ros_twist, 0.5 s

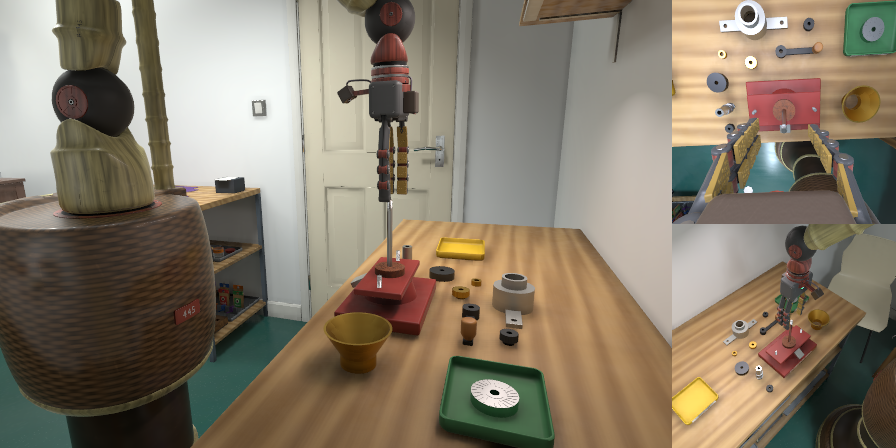R 526 194 233, 1 1 -100, 7 -100 -1, 69. Base. Camera 755 -520 346, -42 88 -23, 91 42 -3

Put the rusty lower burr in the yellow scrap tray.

twist: {linear: {x: 0.001, y: 0.002, z: -0.161}, angular: {x: 0.00, y: 0.00, z: 0.00}}
gripper: {position: 0.069}
cmd_vel: {linear: {x: 0.000, y: 0.000}, angular: {z: 0.000}}
